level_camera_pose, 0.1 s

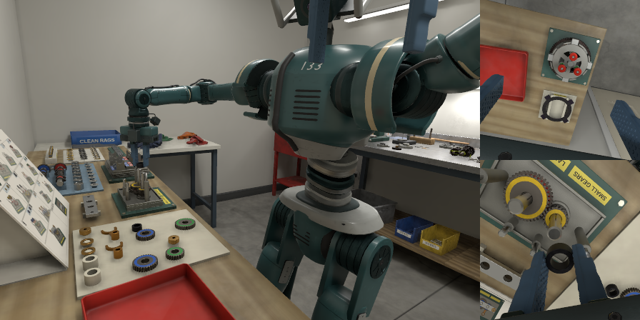R -324 231 914, 0 100 0, 99 0 -15, 26. L 126 -54 325, 0 100 0, 51 0 -86, 110. Base. Camera 379, 1 23 97, 100 -3 0
R419558478500600500599500485026 L532486331500600500551500414110 B500500500

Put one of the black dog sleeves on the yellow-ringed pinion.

R419560480500600500599500485000
